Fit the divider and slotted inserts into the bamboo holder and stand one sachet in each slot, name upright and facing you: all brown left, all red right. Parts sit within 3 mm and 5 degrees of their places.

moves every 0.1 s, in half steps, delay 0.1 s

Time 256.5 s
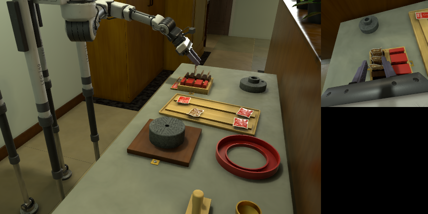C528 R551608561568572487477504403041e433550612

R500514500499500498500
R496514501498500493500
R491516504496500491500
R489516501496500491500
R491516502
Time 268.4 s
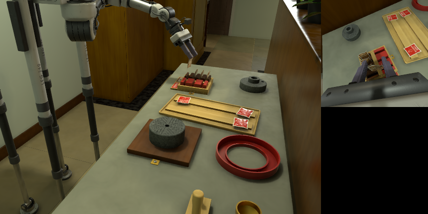C528 R542597556559575469454499411041e426532609

R503542538499478496500
R502546517
R501530504
R500510502
hold
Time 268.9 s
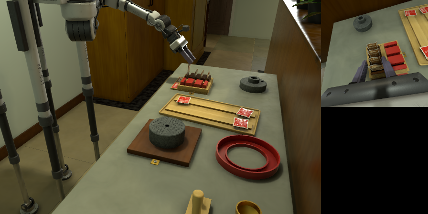C528 R543606563564573476466500406041e426534609

hold
hold
R501506502505504497500
R503510505509508496500
R505512503509506498500
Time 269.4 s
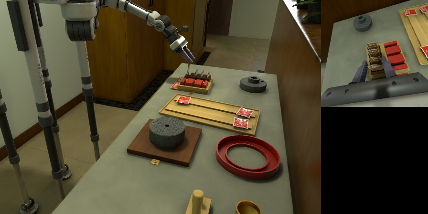C528 R543607563565573477464502407041e426535609

R506512500504502499500e513500499
R507512498e510502501
R504512499499500498500e508508500
R500512500497500495500e493518504
R493512502498498493500e484528506
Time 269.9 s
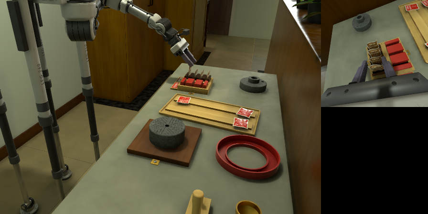C528 R545610563566572477462505407041e428537610

R489514503498498491500e478532507
R489516501498500491500
R493518502498500493500
R496516501
R498514500
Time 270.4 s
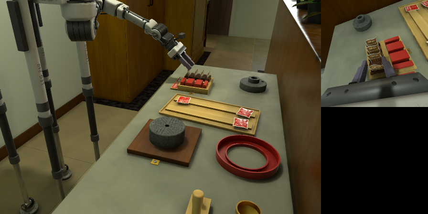C528 R542614564570567476464505407041e423544611

R500510500
R500506502
hold
R500500500
hold
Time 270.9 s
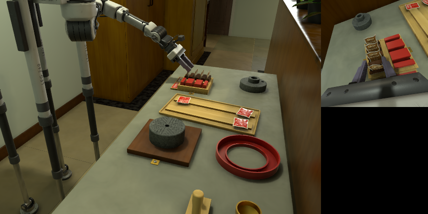C528 R542616564570567476464505407041e423546612

hold
hold
R500500500500500500518
hold
hold
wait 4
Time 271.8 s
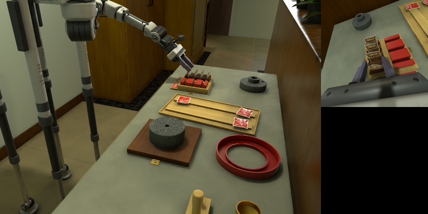C528 R542616564570567476464505407051e423546612

hold
hold
hold
hold
hold
hold
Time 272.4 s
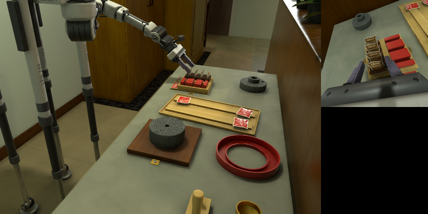C528 R542616564570567476464505407059e423546612

R503478495500496502500
R507460487501492504500
R523468467503482511500
R538490448504474516505
R545500435504468517500e616510488
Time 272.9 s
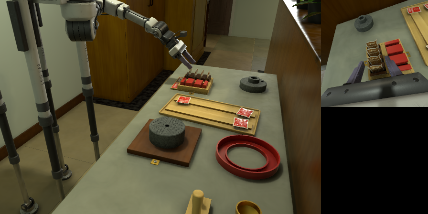C528 R545610559568571484472505404059e432545611

R544502433503466519500e628496477
R544500433501466519500e633490461
R544504433499466520500e627490454
R544502433499466520500
R542502432499466520500
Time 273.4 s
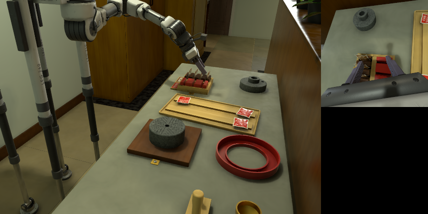C528 R558611540554584506504504400064e466544601

R540502432497468520500
R540502430495468519500e597500427
R540502430493468519500e590502422
R540502430491466518500e580506421
R540502430492466516500e572512419
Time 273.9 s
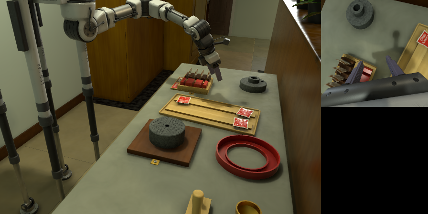C528 R568611523537592515531504405064e491544581

R541500428490468516500e567514416
R541500428488468515500e558514416
R540502430488468515500
R541502428488468515500
R541502428486468515500
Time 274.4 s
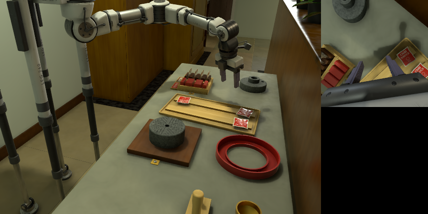C528 R579612504517597515558502418064e506549557

R541506428484466513500
R540514432485466511500
R534532440485468511500
R525550457485470509500
R514556477488478505500e506530467
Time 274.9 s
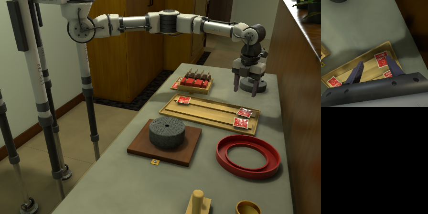C528 R588617487502600504579501439064e513557534

R506546491493488502500
R502526499
hold
hold
R500500500
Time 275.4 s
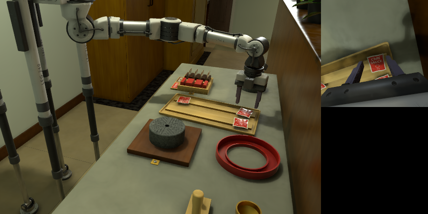C528 R589625485500600500584500446064e513560533

hold
hold
R504512501
R508526500500498500500
R506530500
R502524500
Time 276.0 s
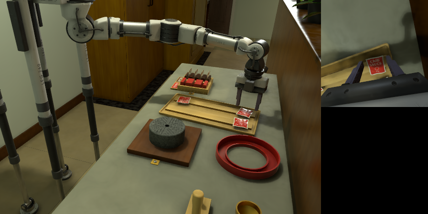C528 R590629484500600500584500446064e513563531

R500516502
R500510500
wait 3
R500502500
R500500500500500500483
R500500500500502500500
hold
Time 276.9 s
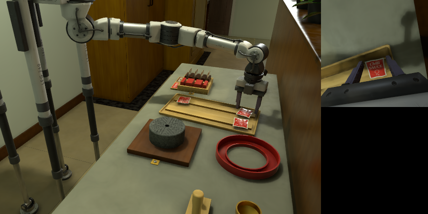C528 R590631485500600500584501446064e513564531

hold
hold
hold
hold
hold
R501498504500492500500
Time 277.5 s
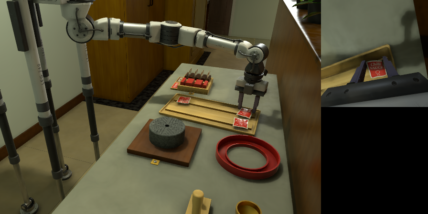C528 R590631485500600500584500445047e513564531

R501496511500484500500
R502496515500480500500
R503498513500482500500
R502500509500490500500
R500502502500496500515
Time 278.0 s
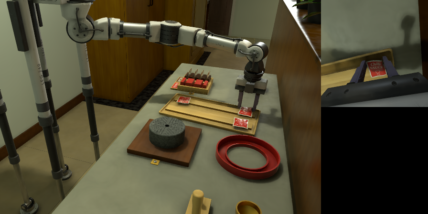C528 R591630487500600500591500457047e513564532

hold
R500500500
hold
hold
hold
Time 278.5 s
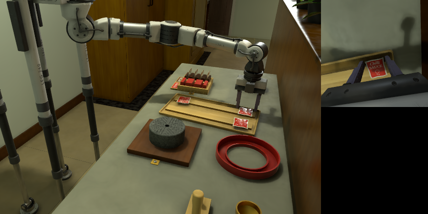C528 R591630487500600500591500458062e513564532

hold
R500508500
R500514500
R500514500
R500510500
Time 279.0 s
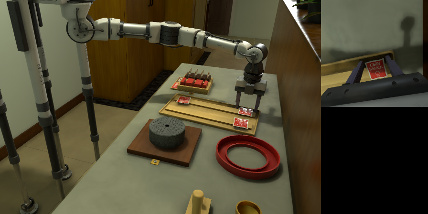C528 R591632487500600500591500458062e513565532

hold
hold
hold
R500500500500500500483
R500500500500502500500
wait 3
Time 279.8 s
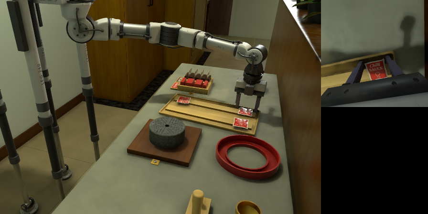C528 R591633487500600500590500457055e513565532

hold
hold
hold
hold
R500492498513500489500e503480505
R501482496526500480500
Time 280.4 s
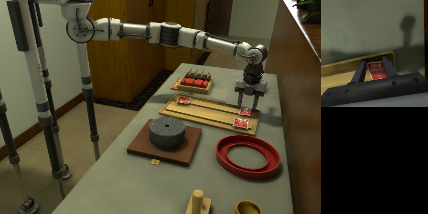C528 R591632487502600504590499457045e513564533

R498474493531500475500
R496472491531500475500
R495472488534500480500
R492472483535500484500
R489470479528500486500
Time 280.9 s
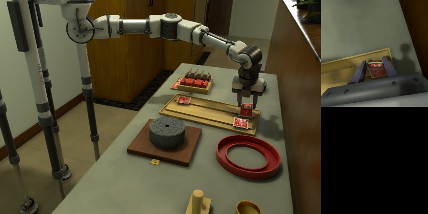C528 R590625485522592532589494456045e514556529

R489470477521500491500
R489470477513498497500e501482465
R491470479507496504500e501484463
R492462483504496507500e500480467
R493458488502496509500
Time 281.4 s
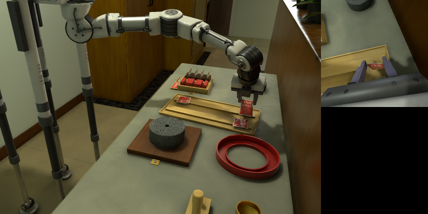C528 R587616479523587543590498457045e514551520

R496470493
R499488498
R500498500502500500500
hold
hold
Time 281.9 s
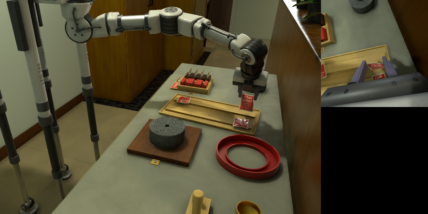C528 R587612478520587544591500458045e513549518

hold
hold
R500480502500506500500
R499460506502516499500
R496444516503526497500
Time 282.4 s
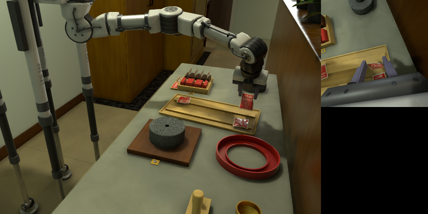C528 R587608479523587544588500453045e513547520

R489442526505532497500
R481450541505536497500e483446582
R477464552505538497500
R473480559503538497500
R470492561503536497500
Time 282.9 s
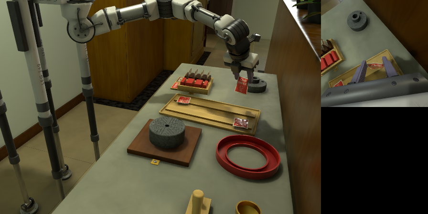C528 R582597490539584537568500427045e508535543

R470498563505536495500
R468500562503536495500e453476595
R468498562503536495500
R468498562503536495500
R468500562503538497500
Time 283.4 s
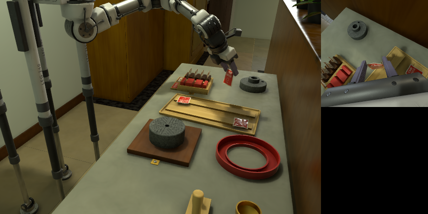C528 R573597506554581523540500408045e496530568

R468502562503538497500e434524597
R468500562501536494500e427530595
R468500562501536494500
R466498560501538494500
R466500560500538494500
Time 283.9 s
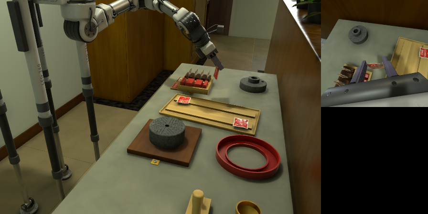C528 R564597522563578504506500400045e475534592

R466502562499536496500e401508564
R466506560499536496500e405504550
R471522550500536494500
R475540541499532496500
R485548525500520498500
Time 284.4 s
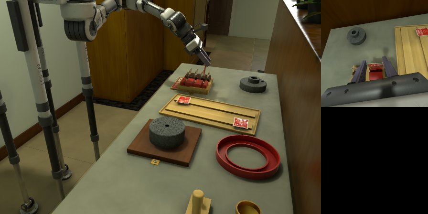C528 R556602537564574481472499404045e452539605

R493546513
R498530501
hold
R500500500
R500498500500500500500
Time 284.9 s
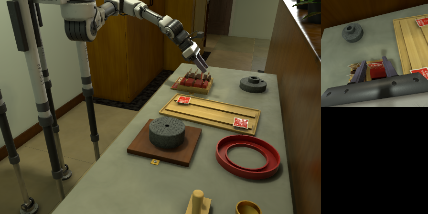C528 R555607538564574481471500404045e451543607

hold
hold
hold
R505506505498502501500
R510512509496504501500e500500500
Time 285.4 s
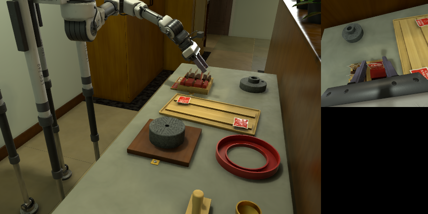C528 R556608538563574479470499405045e451543607

R511514505
R508512500500502500500
R507512496
R505512497
R502514499500500502500
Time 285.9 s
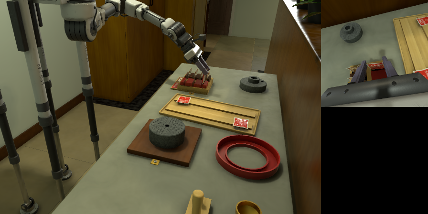C528 R558611538563574478469498405045e453545606

R502514500
R502516500501500502500
R500518500501500502500
R500518500
R500516500
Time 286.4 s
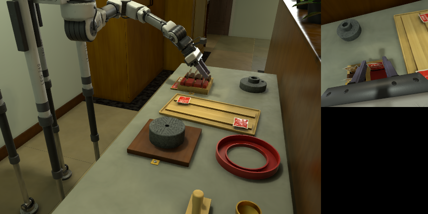C528 R558615538562576478469498405045e454547606

R500514500
R500512500
hold
hold
hold
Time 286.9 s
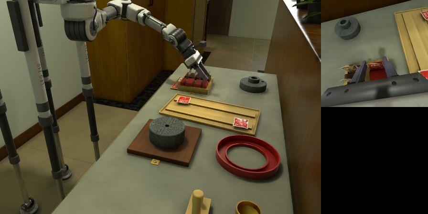C528 R558618538562576478469498405045e454549606

R499502498
R499506498500500502519
hold
hold
hold
hold
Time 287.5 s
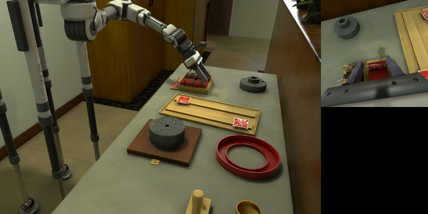C528 R558618538561576478469497405064e455549606

hold
hold
hold
R500478498502496500500e505480495
R502456492501490504500e510462492
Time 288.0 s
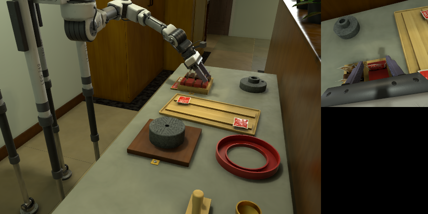C528 R558617538561576479470498405064e455548606

R509458473502478509500e540466479
R518476455503468513500e570480466
R521492441502464517500e591482451
R521498439502464517500
R520500439500464516500
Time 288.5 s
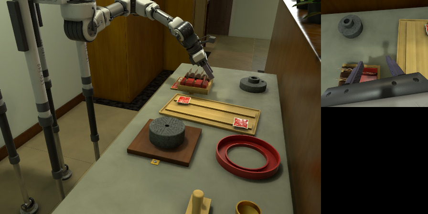C528 R562611527555584496496498400064e473542596

R518502436500464516500
R518502436498464516500
R519502435498464516500
R518502436496464517500e569500423
R519502435494464517500e564502419
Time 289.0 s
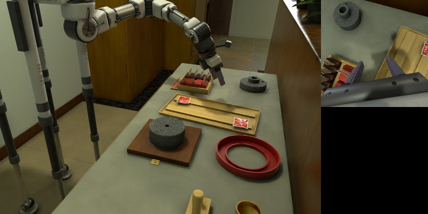C528 R567611510540591511530498405064e493542577

R519502435494464515500
R519502435494464515500
R519502435492464515500
R519500435490464514500
R519500433489464512500e534510424
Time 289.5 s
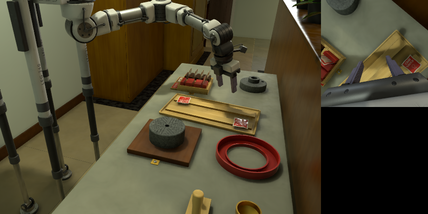C528 R572612493522596516560499420064e506546556

R520500431489466512500
R519500433489466512500
R520504431487464511500
R519510433487464511500
R519518435485464509500
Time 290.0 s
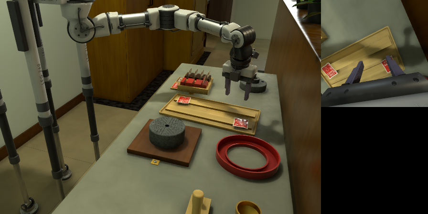C528 R577613473505599509585500447064e512551536

R516534446486466507500
R512546460486468507500
R506550477490476506500e503528480
R502544490493486502500e502520492
R500526498498494500500
